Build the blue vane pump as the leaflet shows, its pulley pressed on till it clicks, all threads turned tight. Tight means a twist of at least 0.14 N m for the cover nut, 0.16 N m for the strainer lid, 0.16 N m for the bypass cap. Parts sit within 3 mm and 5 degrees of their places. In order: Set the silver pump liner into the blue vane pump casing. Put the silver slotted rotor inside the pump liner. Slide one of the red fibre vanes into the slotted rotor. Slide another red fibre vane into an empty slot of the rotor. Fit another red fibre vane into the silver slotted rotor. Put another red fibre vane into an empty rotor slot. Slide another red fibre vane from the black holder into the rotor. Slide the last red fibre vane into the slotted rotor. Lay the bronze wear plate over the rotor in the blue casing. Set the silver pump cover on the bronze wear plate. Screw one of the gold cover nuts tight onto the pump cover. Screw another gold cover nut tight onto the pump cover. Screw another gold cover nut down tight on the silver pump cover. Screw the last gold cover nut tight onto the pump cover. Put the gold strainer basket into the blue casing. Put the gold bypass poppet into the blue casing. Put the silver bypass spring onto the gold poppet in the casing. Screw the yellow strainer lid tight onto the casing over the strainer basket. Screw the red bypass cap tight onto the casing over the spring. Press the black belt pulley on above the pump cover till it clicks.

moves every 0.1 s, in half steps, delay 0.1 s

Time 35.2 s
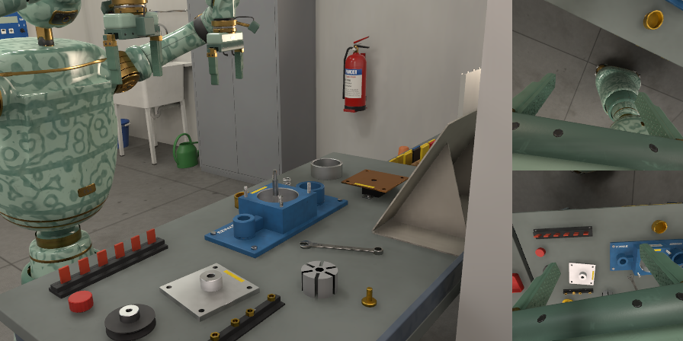C518 R440530517499600500551500586110e376491488 L480545607501600500449500414110e461512674

hold
R491504493500504500500
R480514480500512500500
R467526461500522500500 L497498500
R453538446500532500500
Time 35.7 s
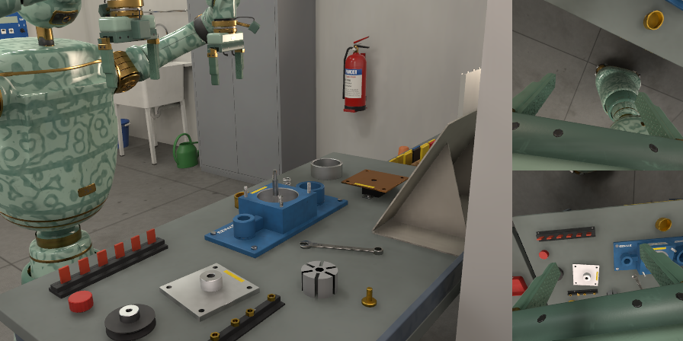C518 R437533515499600500556500583110e374491486 L480545607500600500449500414110e462512674

R445544437500536500500
R442546435500538500500
R442546435500538500500
R444544436499538502500
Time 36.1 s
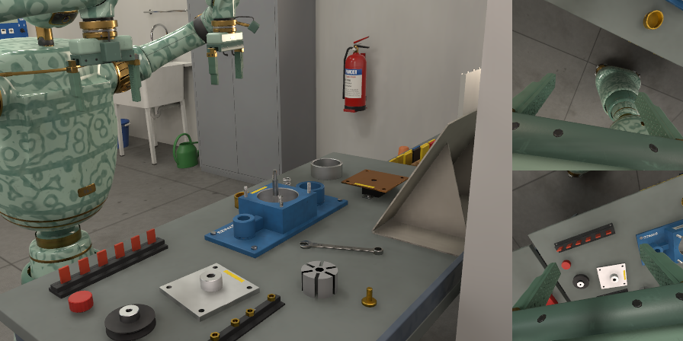C518 R426542501500600500576500565110e363497474 L480545607500600500449500414110e461512674

R444544436499538502500
R444544436500538500500
R442546435500538500500
R442546435500540500500
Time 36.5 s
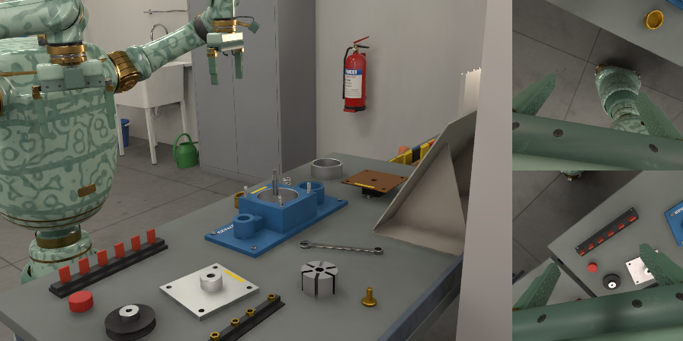C518 R414552488500600500591500541110e349505465 L480545607500600500449500414110e461512674

R444546436499538502500
R444546436499538502500
R445544437499538502500
R445542440500536500500
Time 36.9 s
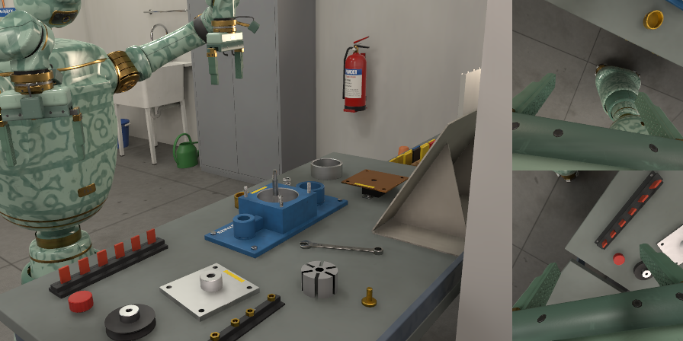C518 R404561476500600500598500518110e334514460 L480545607500600500449500414110e461512674

R457534451500528500500
R470522467499520502500
R485512483499510502500
hold
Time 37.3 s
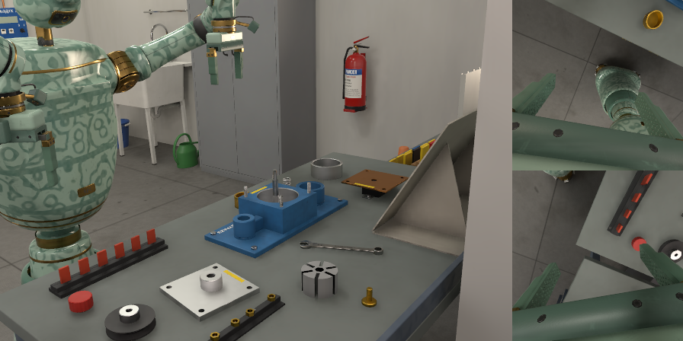C518 R394569465499600500600501495110e324522459 L480545607500600500449500414110e461512674

R498500499
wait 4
R499498502
hold
R499498502
hold
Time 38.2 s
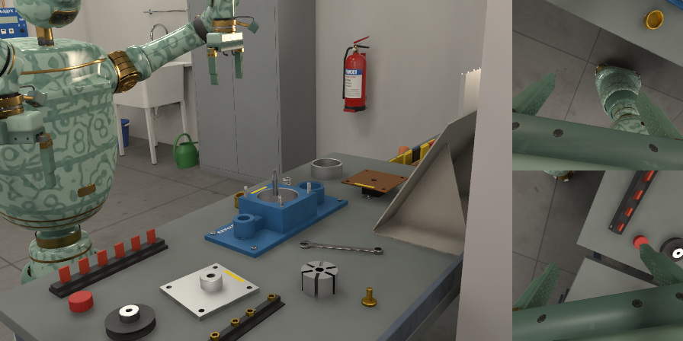C518 R394569465499600500600501495110e323522459 L480545607500600500449500414110e461512674

hold
R500496500 L500498500
R499484502e500500500 L497486500e492478504
R498468503e501494498 L496468502e484452505
R496458502e500484500 L496454502e482438504
R497458500e502476501 L499456502e483438502
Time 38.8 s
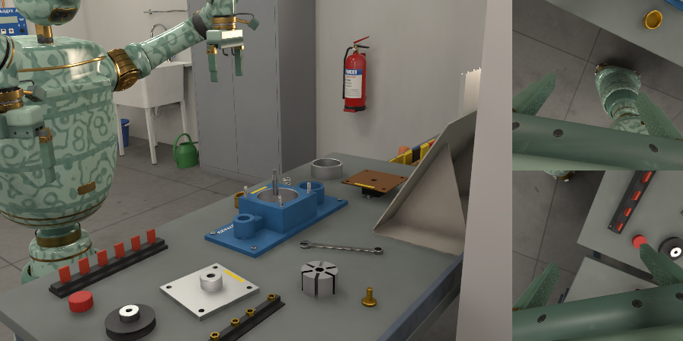C518 R394565465499600500600501495110e323522459 L480542607500600500449500414110e460507674

R501468498e504482501 L503466500e487450500
R503484500e506496499 Le493472499
Re501504498
hold
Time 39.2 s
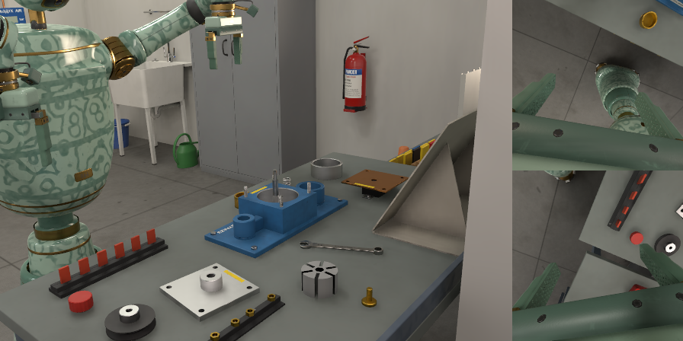C518 R393559465499600500600501495110e324518459 L480535607500600500449500414110e457497674

R500498500
hold
L500498500
B501500500
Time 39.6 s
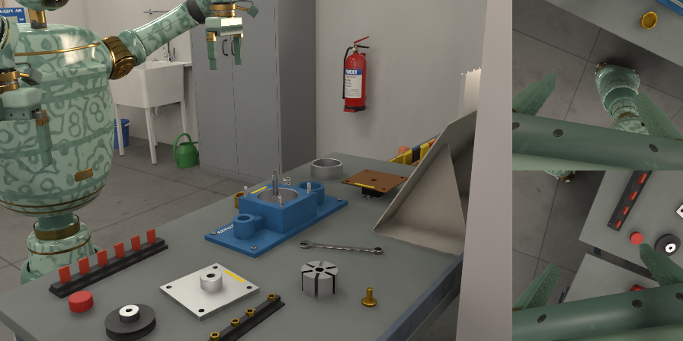C518 R394559465499600500600501495110e324519459 L480535607500600500449500414110e457497674

B503501501
B506502503
B509503504
B512504505
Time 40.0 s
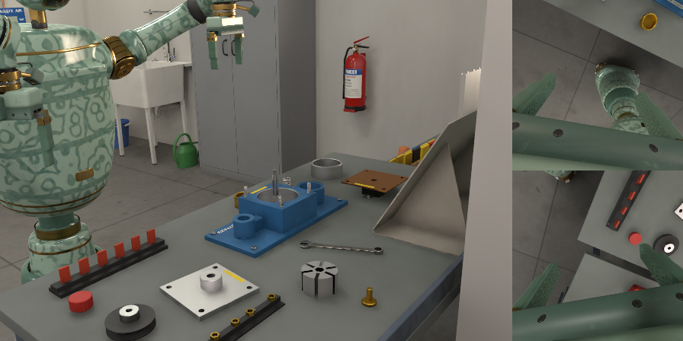C518 R395559465499600500600501495110e326519458 L481535607500600500449500414110e458497674

B515505506
B518506507
B520507508
B522507509
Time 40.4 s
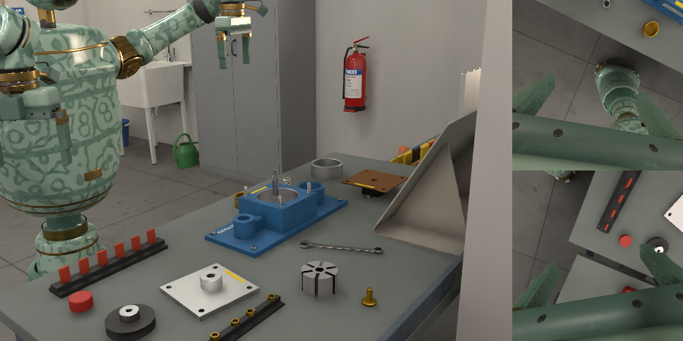C518 R404559464499600500600501497110e335519457 L487535608500600500451500413110e463497674

B524508509
B525508510
B527509511
B528509511
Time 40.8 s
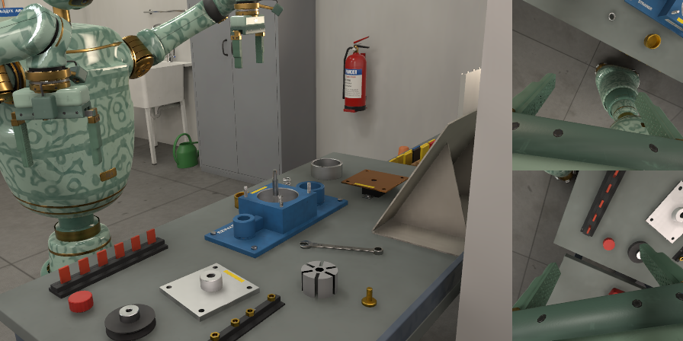C518 R416559464499600500600501499110e349519454 L496535609500600500453500412110e471497675

B529510511
B529510512
B529510512
B529509511
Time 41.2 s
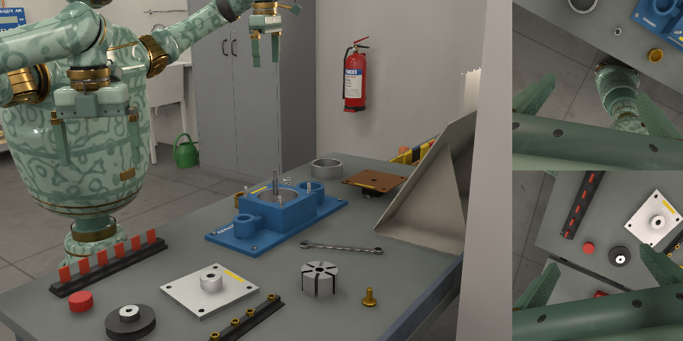C518 R435559463499600500600501503110e366519452 L509535612500600500456500410110e481497677

B528509511
B528509511
B527509511
B525508510
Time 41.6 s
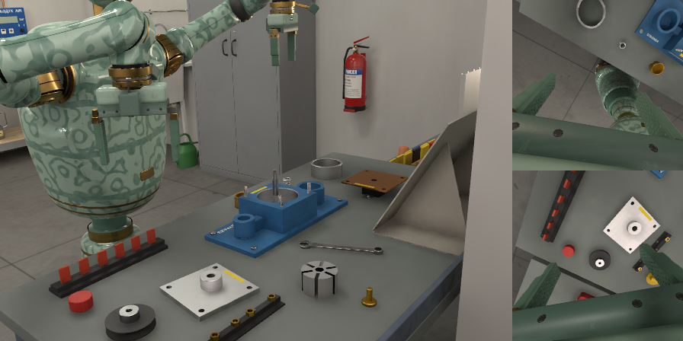C518 R452559463499600500600501506110e383519450 L521535615500600500459500409110e491497679

B523508510
B521507509
B520507508
B517506506
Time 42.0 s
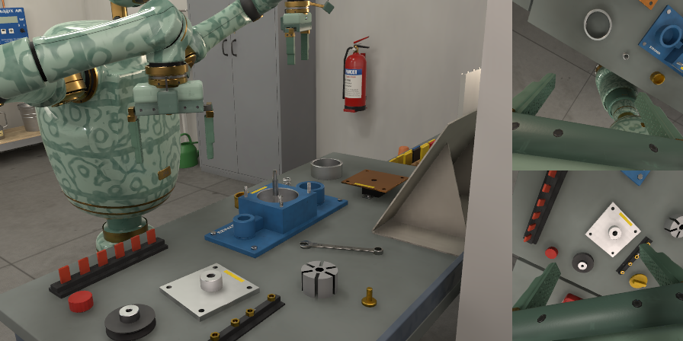C518 R464559464499600500600501509110e398519448 L530535617500600500462500408110e498497680

B515505505
B512503505
B509502504
B506502503
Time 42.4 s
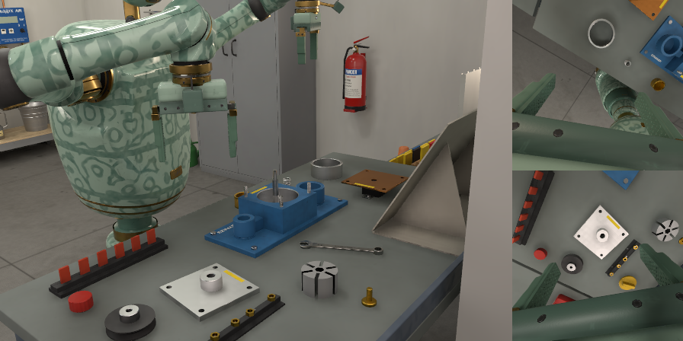C518 R474559465499600500599501511110e407519448 L537535619500600500463500407110e504497682

hold
hold
hold
hold
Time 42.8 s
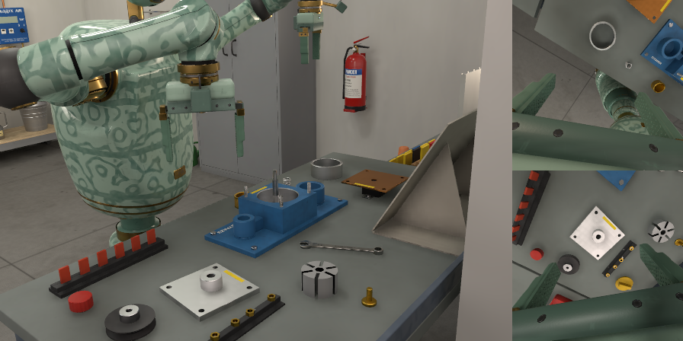C518 R477559465499600500599501512110e409519448 L539535620500600500464500407110e505497682

hold
hold
hold
hold
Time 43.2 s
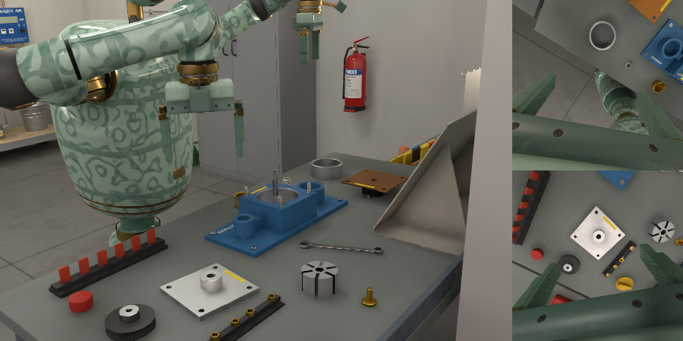C518 R477559465499600500599501512110e409519448 L538535620500600500464500407110e505497682

L501520498500502500500
L508546496500504500500
L512576494500506500500
L515598494500506500500
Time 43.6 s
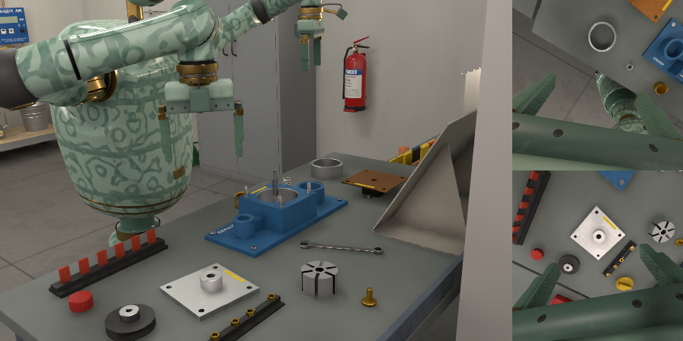C518 R477559465499600500599501512110e409519448 L539539619500600500463500407110e506499682

L516608492500508500500
L517608491500508500500
L517606491498508499500
L516606492498508499500
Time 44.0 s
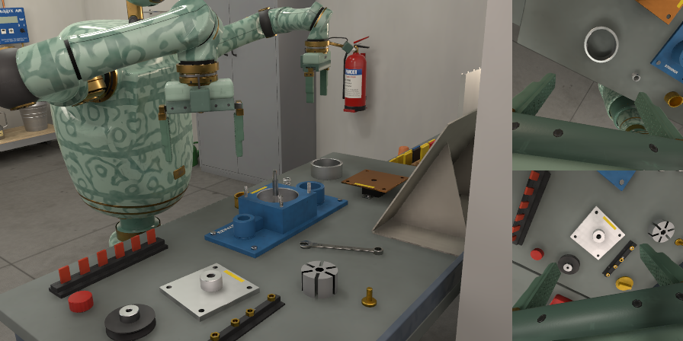C518 R477559465499600500599501512110e409519448 L543564617500600500457500410110e510510682

L516608492498508499500
L516608492500508497500
L516604492501508498500
L516594492500508500500
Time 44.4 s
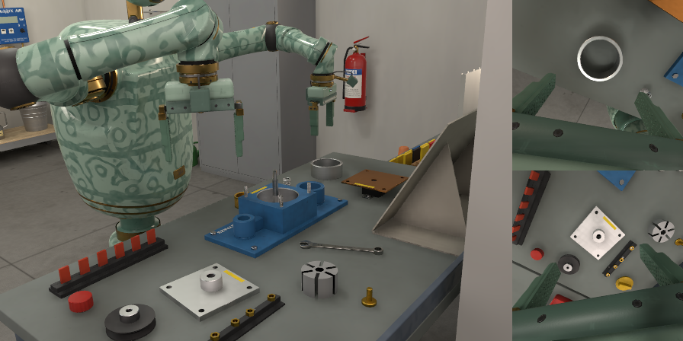C518 R477559465499600500599501512110e409519448 L547584616500600500452500412110e514520680

L511572493
L506544495498502499500
L504520498
hold
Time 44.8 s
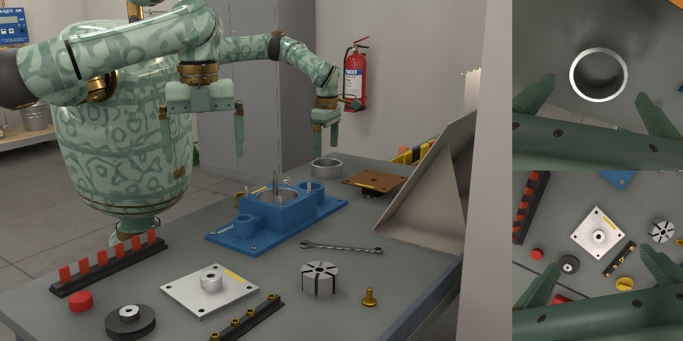C518 R477559465499600500599501512110e409519448 L549600614500600500449500414110e517528677

hold
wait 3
L497496500
hold
hold
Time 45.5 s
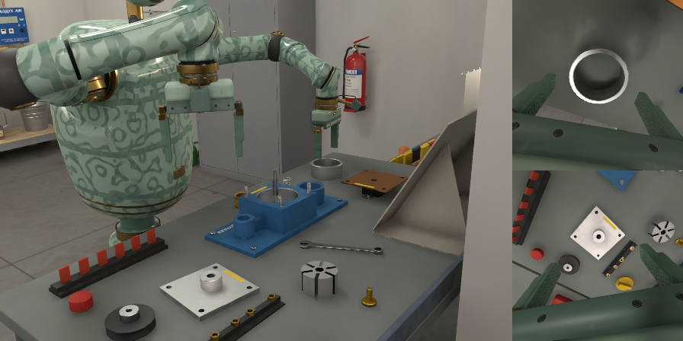C518 R477559465499600500599501512110e409519448 L549601614500600500449500414110e517528677

hold
L501516498
L501532496
L500538497
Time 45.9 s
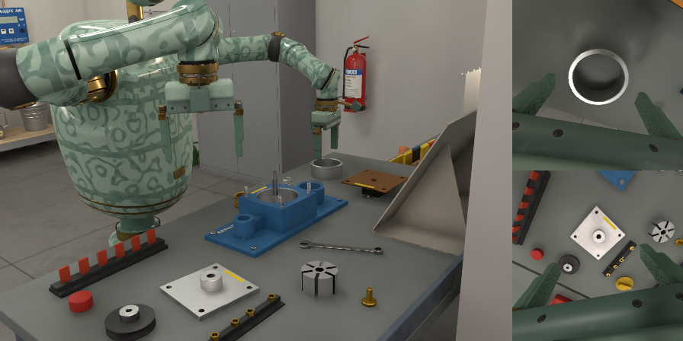C518 R477559465499600500599501512110e409519448 L549603614500600500449500414110e517529676

L500534500
L500524500
L500514500
L500506500
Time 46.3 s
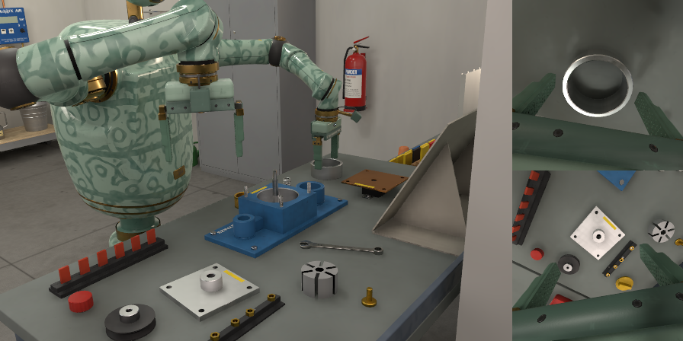C518 R477559465499600500599501512110e409519448 L550609614500600500449500414110e518532675

hold
hold
L499500502501502498472
hold
L498500499500500500500
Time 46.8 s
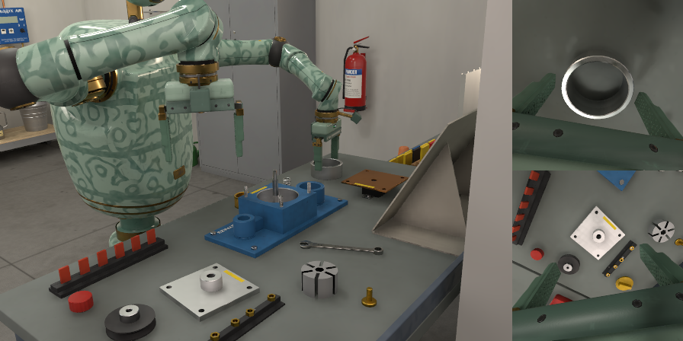C518 R477559465499600500599501512110e409519448 L550610614501600500449500414110e518533675

hold
hold
hold
L499484502
L498468499
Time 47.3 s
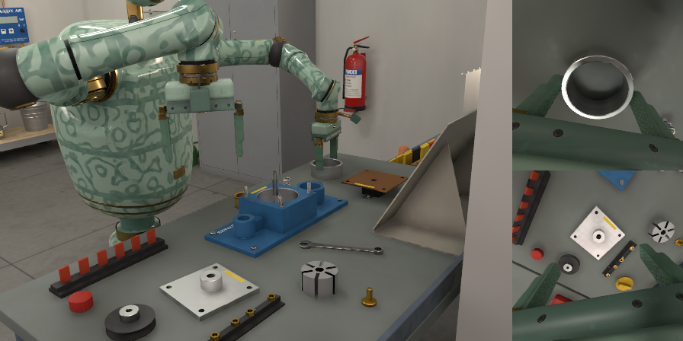C518 R477559465499600500599501512110e409519448 L550610614501600500449501414093e518533675

L498446493
L492430484
L483432464e508462483
L473446441e516466467
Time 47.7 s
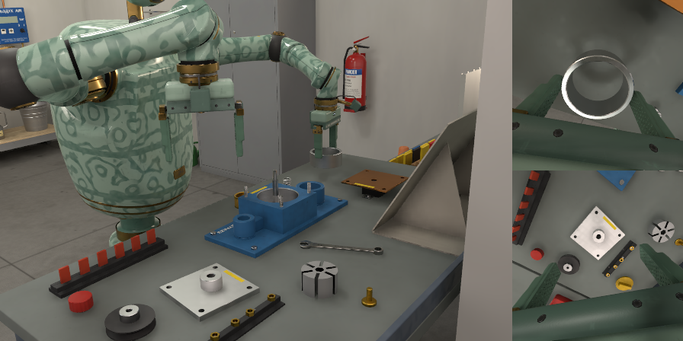C518 R477559465499600500599501512110e409519448 L549599611501600500449500414093e517528675

L465456422e522470449
L459460412e524472437
L457462408e523474429
L456464407e519470424
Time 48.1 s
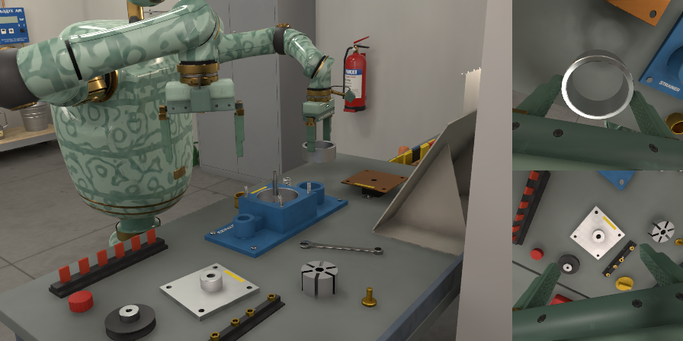C518 R477559465499600500599501512110e409519448 L541590595500600501449501414093e522522665

L456464407
L457462408
L454464409
L456462410
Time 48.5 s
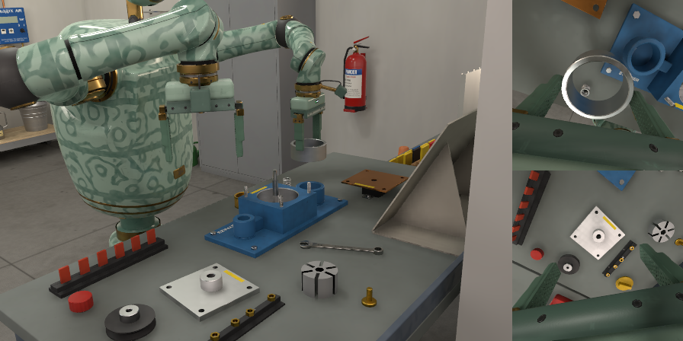C518 R477559465499600500599501512110e409518448 L532584575500600501449501414093e525516648

L456462410
L456462410498500499500
L456464410
L456466410
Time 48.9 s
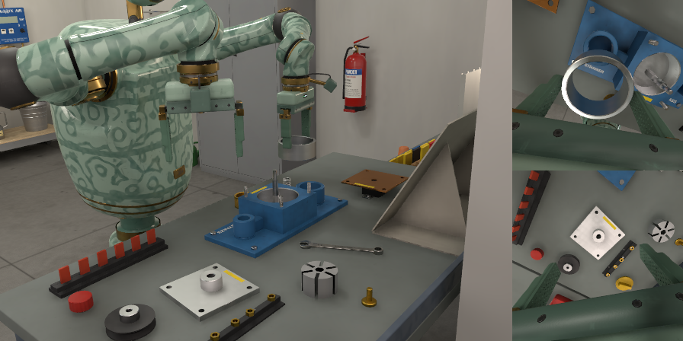C518 R477559465499600500599501512110e409518448 L522577556500600501449501414093e524510630

L457474408
L457484408
L460494418
L466500436
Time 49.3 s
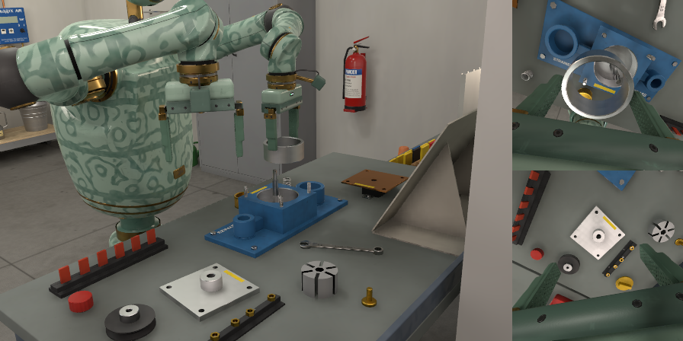C518 R477559465499600500599501512110e409518448 L514573537501600501449501414093e518507610

L481500465
hold
hold
hold
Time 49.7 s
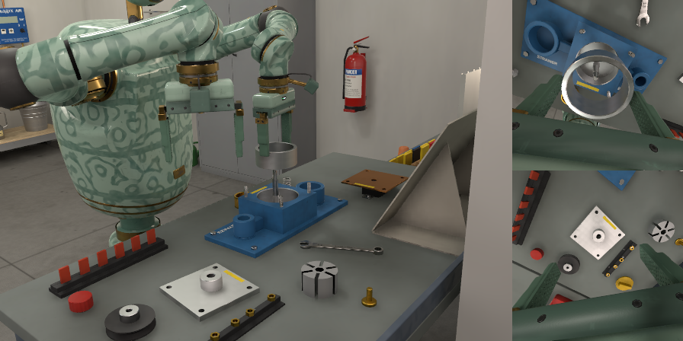C518 R477559465499600500599501512110e409518448 L510573530501600500449501414093e515508601

L500496500
hold
L499502502
L500512503
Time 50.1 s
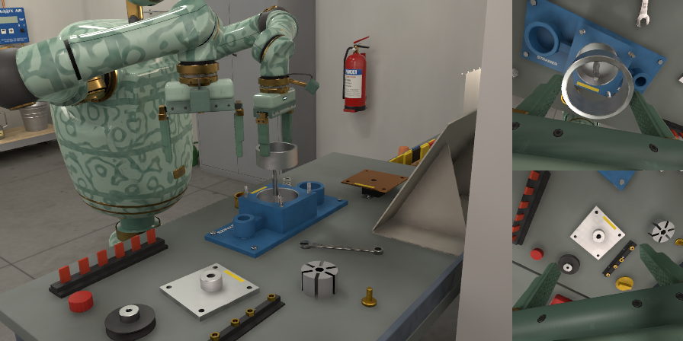C518 R477559465499600500599501512110e409518448 L510573530501600500449501414093e515508602

L499526502502500501500
L497540500502500504500
L497552500502500504500
L499554502502500504500
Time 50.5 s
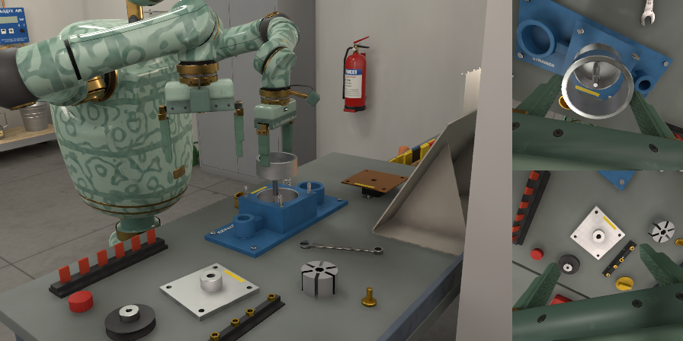C518 R477559465499600500599501512110e409518448 L510581530499600501449500414093e515512601

L498546503503500502500
L498532503503500502500
L499522502
L500514500
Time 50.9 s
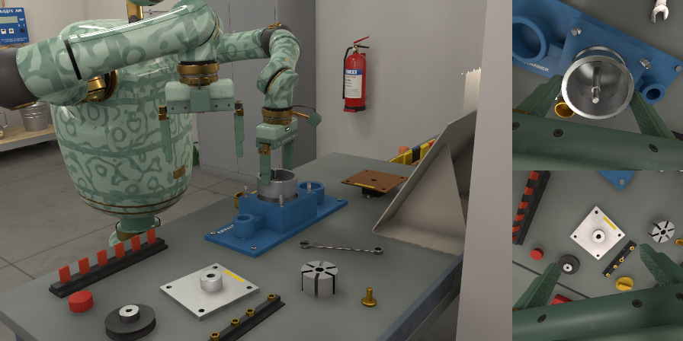C518 R477559465499600500599501512110e409518448 L510590530497600503449501414093e516519599

L499508502
hold
L500498500
hold
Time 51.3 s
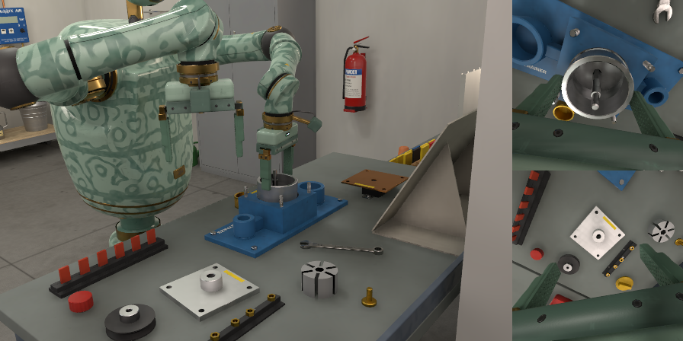C518 R477559465499600500599501512110e409518448 L510593530497600503449501414093e516521599

L501496498
hold
L500496500
L500498500498500499500
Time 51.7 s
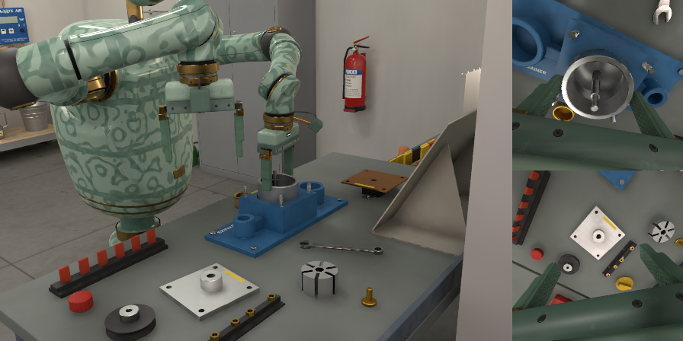C518 R477559465499600500599501512110e409518448 L511593530497600503449501414093e516521599

L500502500497500498500
L499506502496500495500
L498508503496500495500
L496510502498500496500
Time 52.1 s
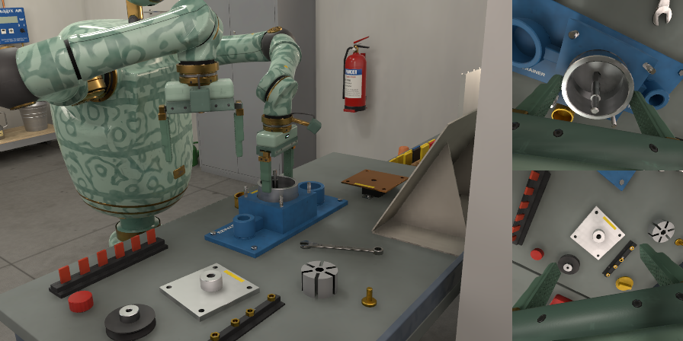C518 R477559465499600500599501512110e409518448 L511594530498600502449501414093e516522599

L496512502
L497518500
L499518502
L499514502498500499500
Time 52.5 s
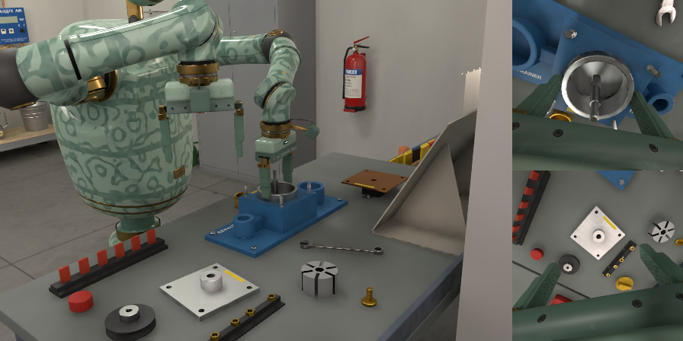C518 R477559465499600500599501512110e409518448 L510599530500600501449501414093e516523599

L499506502
hold
hold
R514512498500504500500 L499498502500500500510
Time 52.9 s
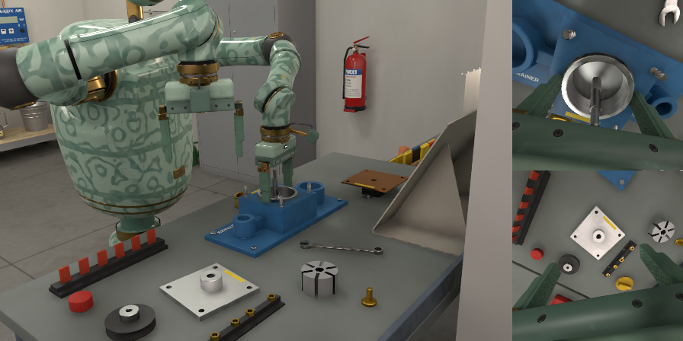C518 R477559465499600500599501512110e409518448 L510600530500600500449500414093e516525599

R532530495500508500472
R554550489500512500500 L500490500
R571562484500516500500 L500478503
R578570485500520500500 L503458512
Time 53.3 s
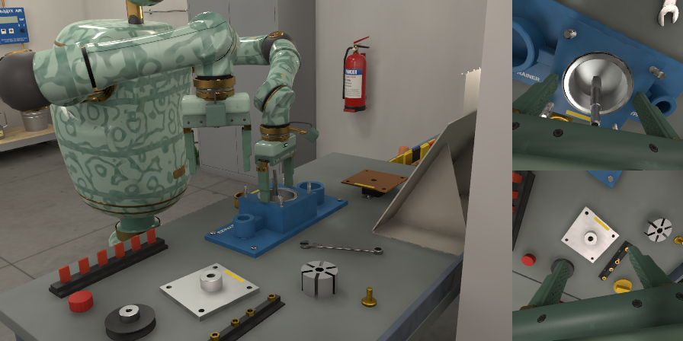C518 R485566463499600500600501505082e415520448 L510599530501600500449500414103e516525599

R579570486500520497500 L508440529
R579570486500518497500 L515430549
R579570483498518499500 L520426566
R579570483498520499500 L524440582
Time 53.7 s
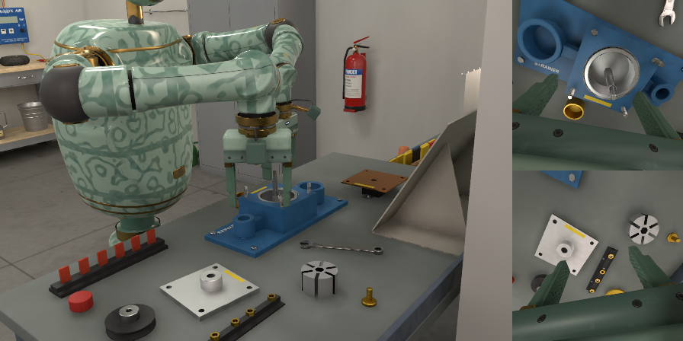C518 R502582460498600500600502491082e430526451 L512587538501600500449500414103e519517606

R579570483498520499500 L527458595
R577568486500518497500 L530472605
R569562486498516496500 L532482609
R551546489497512498500 L532486611
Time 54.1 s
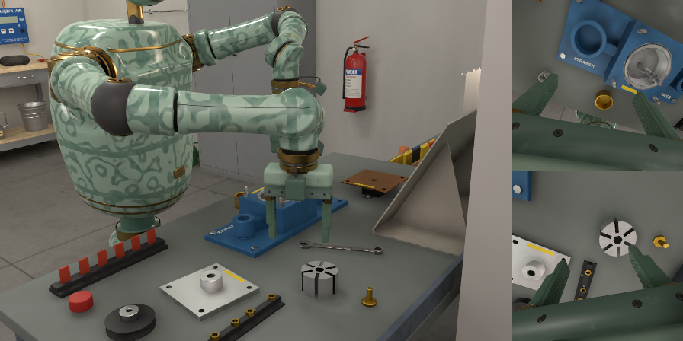C518 R517595457498600500598502479082e446533458 L518579555501600499449500414103e523509626

R533528493498508499500 L532486611
R515512497 L531484610
L531486610
L532486611
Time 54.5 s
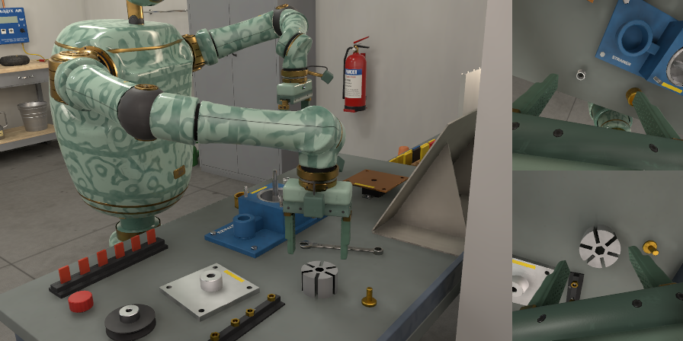C518 R525602455499600500596501473082e454537465 L525575577501600499449500414103e523508649

L532486611
L532486611
L532486611
L531486610502500501500
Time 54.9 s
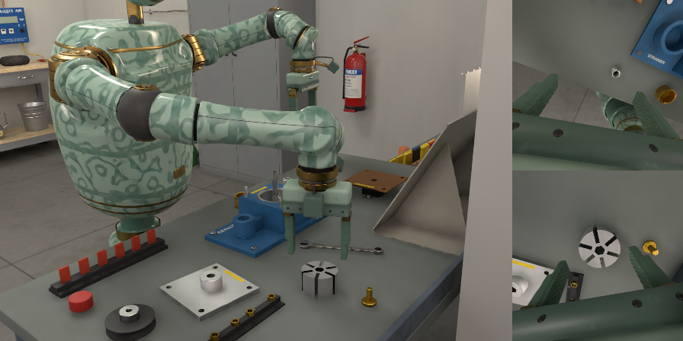C518 R525602455499600500596501473082e454537465 L532572603501600499449500414103e517510671

L531486610
L530488607
L529488599
L522492576
